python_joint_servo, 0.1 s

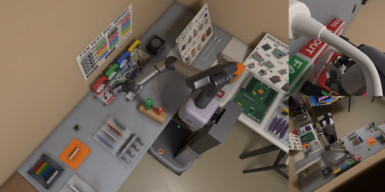R joints 75 11 64 73 -8 30 -141, 612 107 855, 83 -12 -55, 14 99 -1, 1, tips 16 30 90, 16 48 93, 5 39 52, -9 37 46. Torso joints 829. Base. Camera 77 549 2443, 18 -32 -93, -80 -60 5
arm.servo_j([1.307, 0.190, 1.125, 1.269, -0.147, 0.517, -2.468])
arm.gripper.move(0.001)
arm.move_thumb(0.016, 0.030, 0.090)
arm.move_index(0.016, 0.048, 0.093)
arm.move_middle(0.005, 0.039, 0.052)
arm.move_ring(-0.009, 0.037, 0.046)
torso.move(0.829)
base.move(0.000, 0.000, 0.000)

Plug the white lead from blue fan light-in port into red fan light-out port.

arm.servo_j([1.297, 0.199, 1.135, 1.270, -0.177, 0.507, -2.459])
arm.gripper.move(0.000)
arm.move_thumb(0.017, 0.047, 0.080)
arm.move_index(0.019, 0.029, 0.079)
